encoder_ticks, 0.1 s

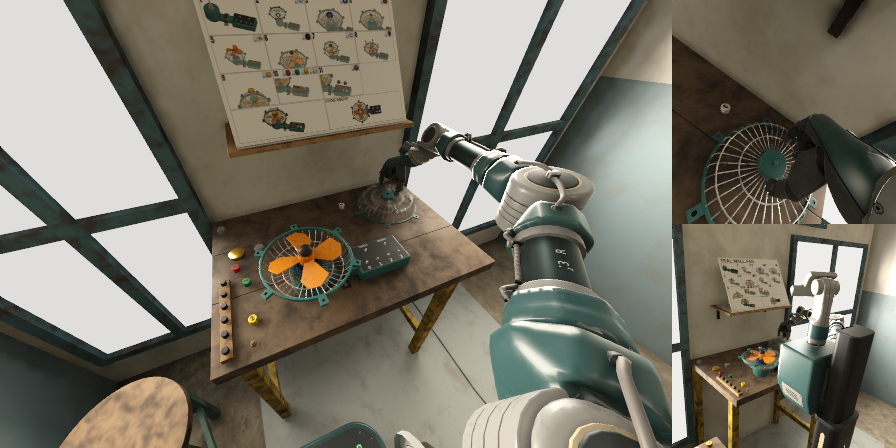R joints 92 54 -101 45 121 -55 -24, 635 -439 78, -2 18 -98, 99 17 1, 40, tips 15 9 124, 15 85 125, 6 43 74, -10 40 66, -22 39 60. Torso joints 563. Base. Head -21 43. Camera 70 -34 499, 71 -26 -66, -36 -93 -2
3096,2666,901,2562,3425,1417,1773,40,15,9,124,15,85,125,6,43,74,-10,40,66,-22,39,60,563,0,0,2048,1811,2543

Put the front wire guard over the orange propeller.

3091,2667,901,2566,3426,1422,1774,40,15,10,124,15,85,125,6,44,75,-10,40,66,-21,39,60,563,0,0,2048,1811,2543
